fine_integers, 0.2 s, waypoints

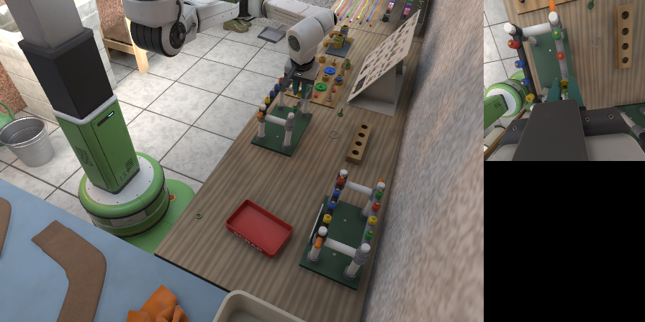R 658 245 216, 0 29 -96, 100 -1 0, 17. Base. Camera 864 -631 837, -29 61 -74, 90 43 1
65790,24523,21634,-20681,-20558,-3052,1670,0,0,0

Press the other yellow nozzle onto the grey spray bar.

65884,24790,21234,-20751,-20557,-3054,0,-10,8,6
